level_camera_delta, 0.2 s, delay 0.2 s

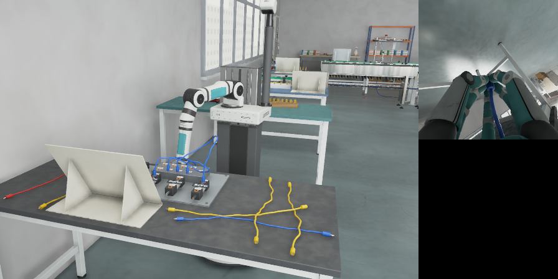R -23 923 1772, 53 76 -39, 59 -65 -47, 8, tips 0 -12 145, 15 -5 146, 8 11 145, -5 8 146, -8 -3 146. Base. Camera 1499, 0 29 96, 100 -1 0

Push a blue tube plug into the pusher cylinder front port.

R514402552505506500511t500522484i465511472m481474476r519472473l529511474 B500500500
